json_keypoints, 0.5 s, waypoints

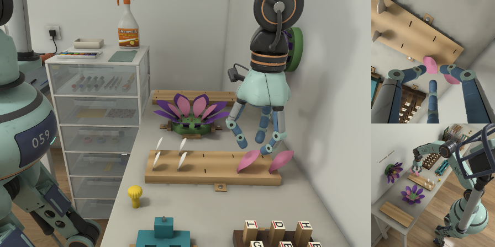R 565 -40 93, 1 1 -100, 99 13 1, 32, tips 0 -24 146, 21 12 147, -21 12 147. Base. Camera 481 -534 365, -10 89 -44, 99 13 3
{"arm": {"points": [564.2, -41.0, 212.7, 539.4, -43.9, 92.4, 591.3, -36.9, 93.0], "thumb": [0.0, -24.4, 146.3], "index": [20.8, 12.2, 146.6], "middle": [-20.8, 11.9, 146.7]}, "base": [0.0, 0.0, 0.000]}

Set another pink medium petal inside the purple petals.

{"arm": {"points": [564.3, -40.8, 195.9, 538.8, -44.9, 75.9, 590.5, -38.0, 76.0], "index": [21.0, 12.1, 146.6], "middle": [-21.0, 11.8, 146.7]}}
